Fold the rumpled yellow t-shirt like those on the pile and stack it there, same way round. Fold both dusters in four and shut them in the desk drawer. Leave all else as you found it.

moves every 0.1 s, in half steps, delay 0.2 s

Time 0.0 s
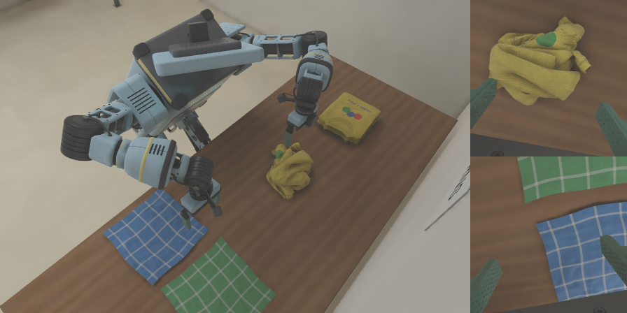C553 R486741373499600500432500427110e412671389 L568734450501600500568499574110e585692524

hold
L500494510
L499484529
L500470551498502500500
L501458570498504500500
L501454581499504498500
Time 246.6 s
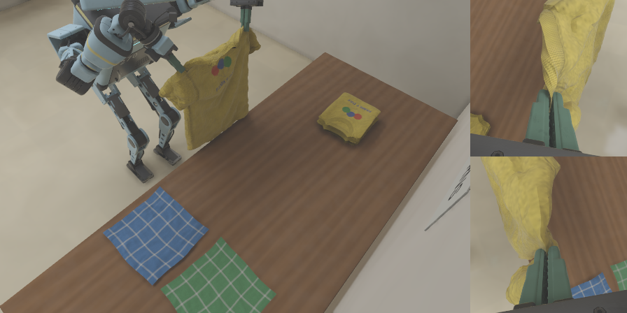C553 R468678466553585503559466426002e383685465 L519677523498582443420533550002e511676617

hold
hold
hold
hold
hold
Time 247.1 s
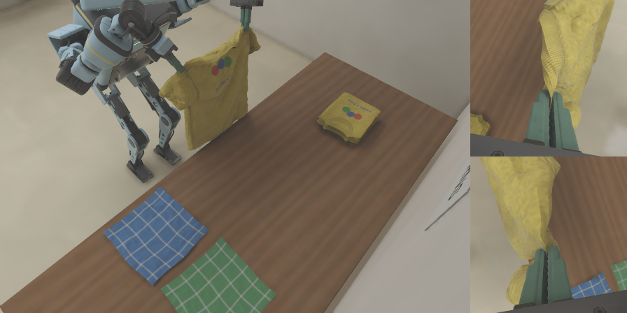C553 R468678466553585503559466426002e383685465 L519677523498582443420533550002e511676617

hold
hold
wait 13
R498520501501500502500 L498520501502502500500
R495544503503498503500 L495546503503502503500
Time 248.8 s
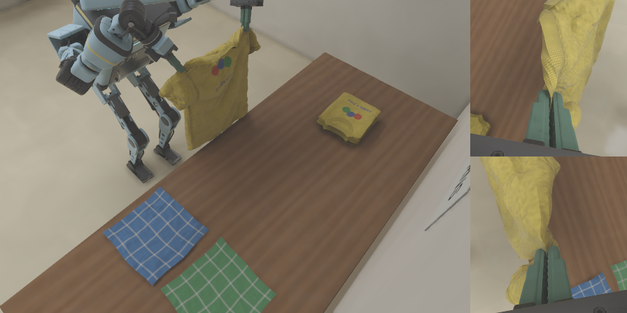C553 R468678466553585503559466426002e383685465 L519677523498582443420533550002e511676617

R495572505505496503500 L497572505505502505500
R492588506505496505500 L494588507504504507500
R492596508506496508500 L492596508504506507500
R492596508506496508500e478554480 L492598508506506508500
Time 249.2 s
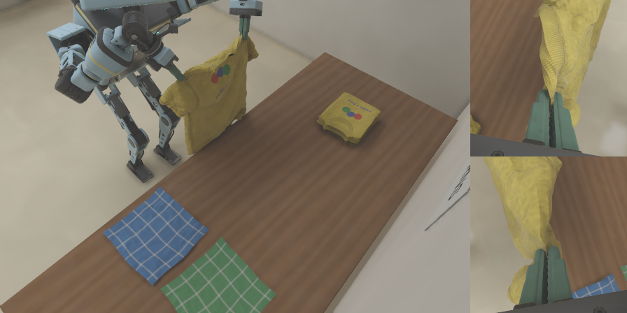C553 R466693467550586507561470427002e380695461 L518691524494584445420529553002e515684620

R490596508506496508500e471548483 L492598508507506506500
R490596508506496508500 L492598508507504506500e513542515
R490598506508496508500 L492600508508504508500e511542515
R492592506508494508500 L492592506506506508500e510540511
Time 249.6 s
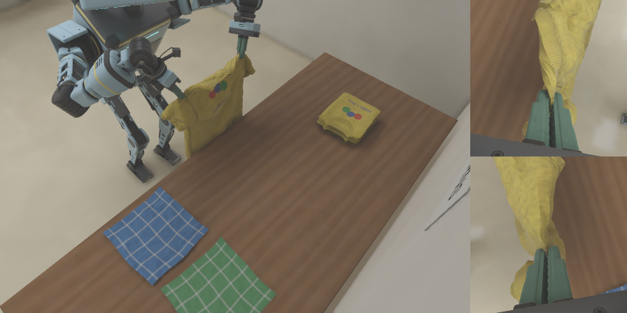C553 R464715469544589512565478427002e375706457 L516714526488586450421522557002e519695625

R492596506508494508500 L492598506508508508500e509544506
R492594506508496508500 L494596507508506508500e507540504
R492596508508494508500e490526498 L494598507508506508500e506542501
R494592507506494508500e494546501 L494592507506506508500e502540500
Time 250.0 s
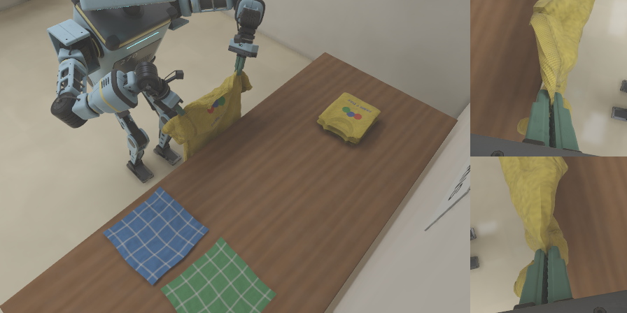C553 R462735470538590520568487428002e371717456 L514735527480587456423513562002e521703627

R493574504504496507500 L493576504506504508500
R495554505505498505500 L495554503505504505500
R498524501 L498526501
L500508502
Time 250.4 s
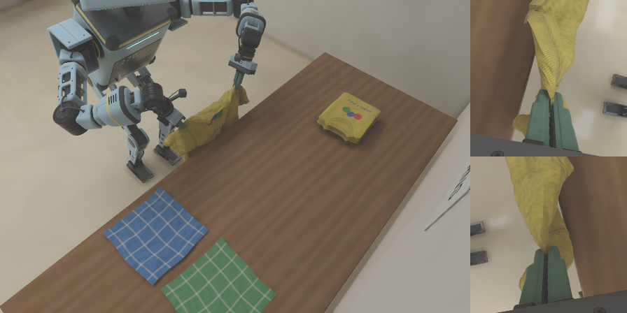C553 R461752472533591525571493430002e369725456 L513751528474588461424507565002e522711626

hold
hold
L500500500
hold
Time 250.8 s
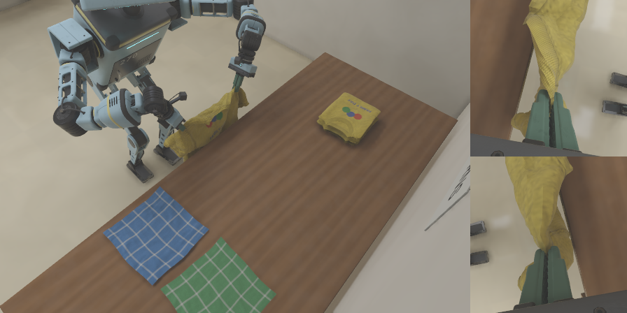C553 R461753472533591525571493430002e369726456 L513753528474588461425506565002e522711626

hold
hold
hold
hold
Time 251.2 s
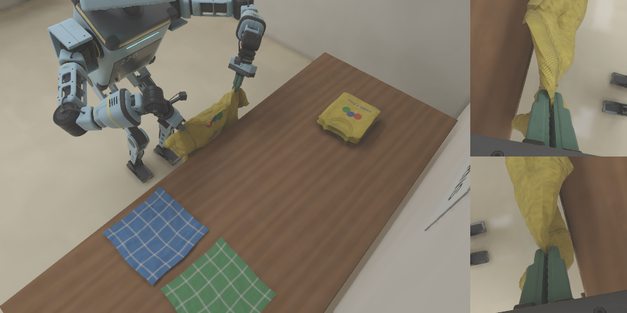C553 R461753472533591525571493430002e369726456 L513753528474588461425506565002e522711626

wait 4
B504500500
B512500500
B523500500
R503504497 B534500500
B544500501
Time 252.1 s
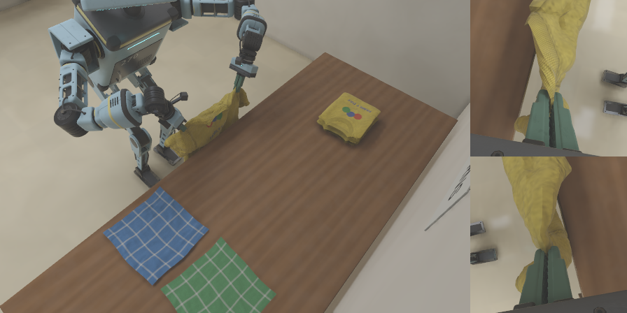C553 R466752467533591525571493430002e373726453 L518752524474588461425507565002e525711623

B552500501
B557500501
B562500500
B565500500
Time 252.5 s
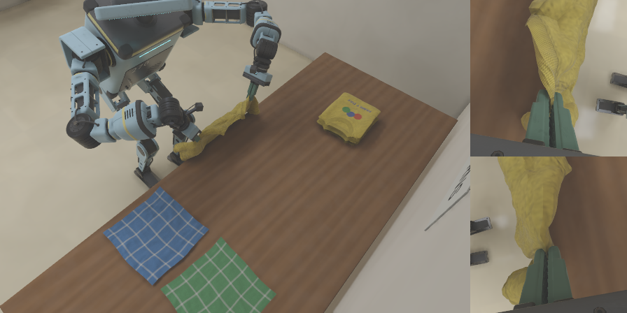C553 R481753454533591525571493430002e389726438 L533753511474588461424506565002e542711609

B566500501
B565500501
B562500500
B557500500
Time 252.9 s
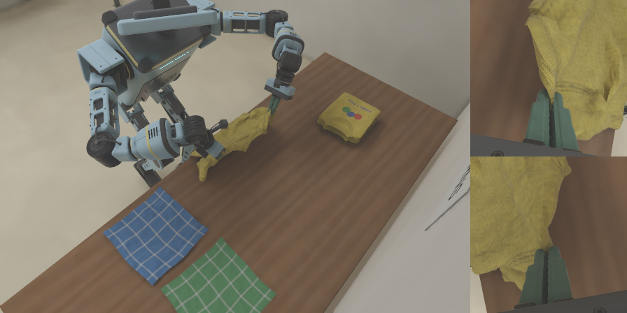C553 R503753434533591525571494430002e411726418 L555753491474588461424506565002e563711589

B550500501
B542500501
B534500500
B524500500
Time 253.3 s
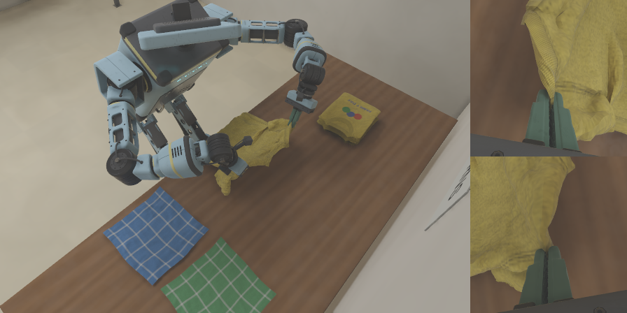C553 R520753419533591525572494430002e428726403 L572753476474588461424506565002e580711574

B513500500
hold
hold
hold
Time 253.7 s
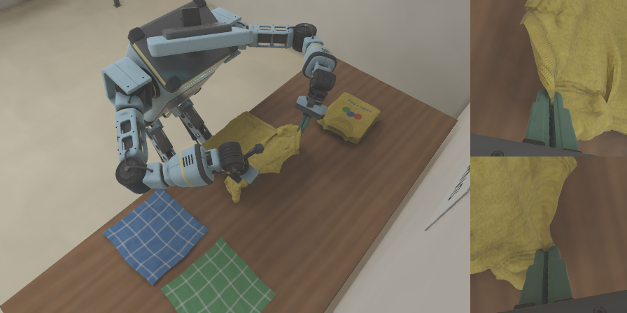C553 R525753414533591525572494430002e433726398 L577753471474588461424506565002e585711569

hold
hold
hold
hold
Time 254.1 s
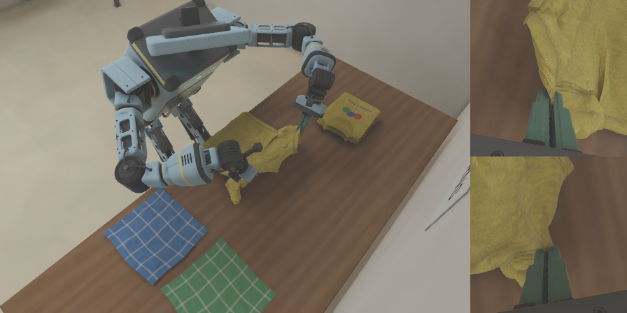C553 R525753415533591525572493430002e433726399 L577753472474588461424506565002e585711570

hold
hold
hold
hold
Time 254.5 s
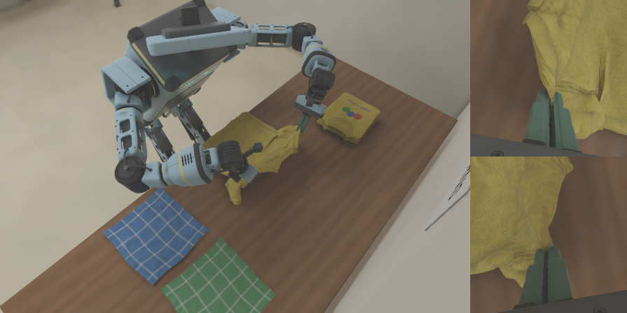C553 R525753415533591525572493430002e433726399 L577753471474588461424506565002e585711570

hold
hold
hold
R503498497495500503500 L503498497503500495500
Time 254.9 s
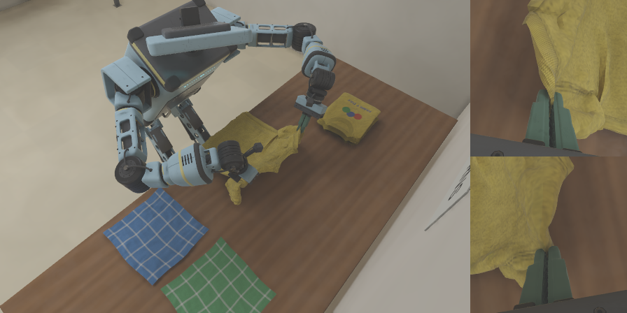C553 R525753415533591525572493430002e433726399 L577753471474588461424506565002e585711569

R506496493488502507500 L508496494507500487500
R511494490481502510500 L513494491513498482500
R513494489476502513500 L515492489516498477500
R513492487474502514500 L515490487517498473500
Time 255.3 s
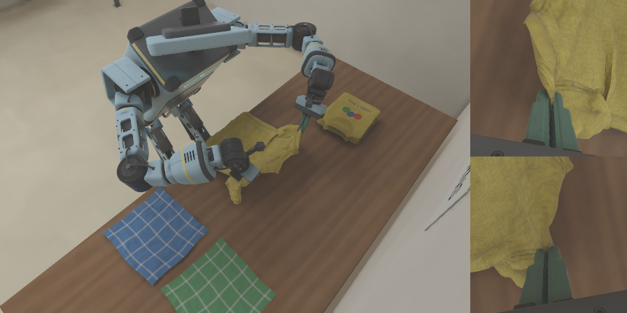C553 R526752413529594517571491431002e437723399 L578752470481592465424509565002e584709566

R514492485472502514500 L517490488517498473500
R514490485472502514500 L517490488517498473500
R513492487474502514500 L516492485517498473500
R518500484474500512500 L519500482517500473500
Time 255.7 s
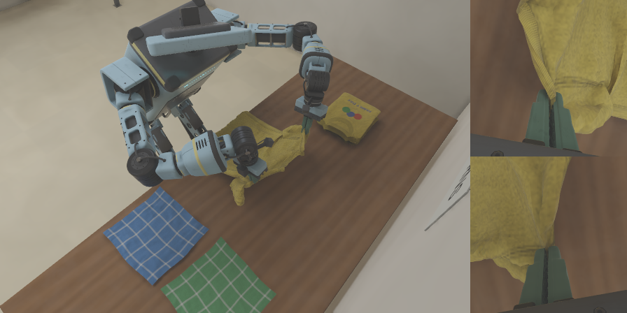C553 R529750410519598497572484432002e445717401 L582750468501597477426516565002e582702557

R524510479474500512500 L524508479516500475500
R527514476472500512500 L526512478516500475500
R527512476472500512500 L526514478515502473500
R524516477477498509500 L525518475512502476500
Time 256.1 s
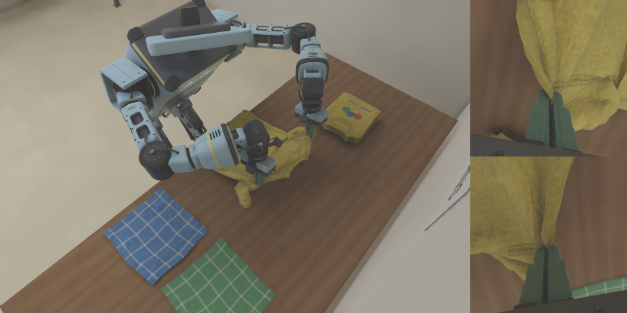C553 R534752406509597478573478436002e454714405 L587751463519598490429521567002e579699546

R526520478482498506500 L525522475509500482500
R529528474489500502500 L527530476503500488500
R529534472497500497500 L529536474497502495500
R529538472499498494500e509512506 L531538475494502499500
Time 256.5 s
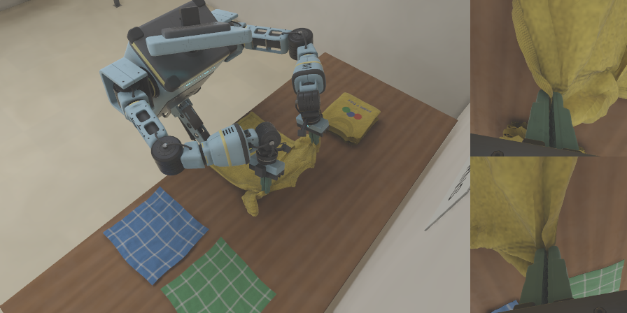C553 R540756400504594465575474439002e462714409 L592755458533594496433526569002e575700537

R529536474498498493500 L529536474492502498500
R523528481 L522528479
R516520485499498496500 L516522485496500499500
R508510492 L508510492
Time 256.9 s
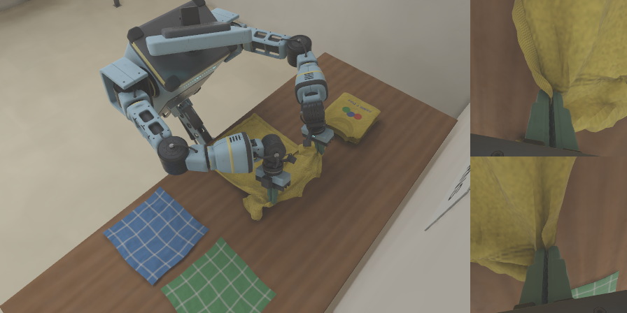C553 R546764395508593464574471440002e464717411 L598763452534594492434529569002e574705533

hold
hold
hold
hold
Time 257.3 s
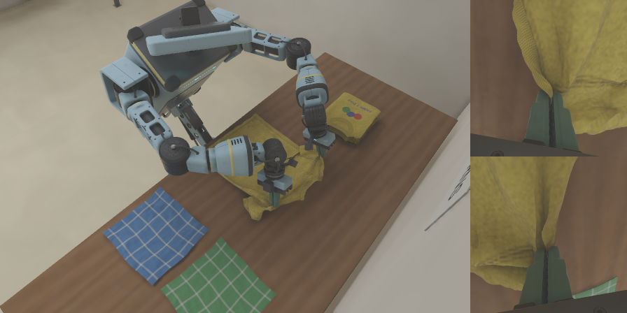C553 R547765394510593464574469441002e464718411 L599765451534594491434531568002e574706533

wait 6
R503506497504500499500 L505506495497500503500
R508514492507500496500 L510514492494500507500
R515522487512500493500 L513522487493500511500
R516526485516502492500 L516526483490500514500
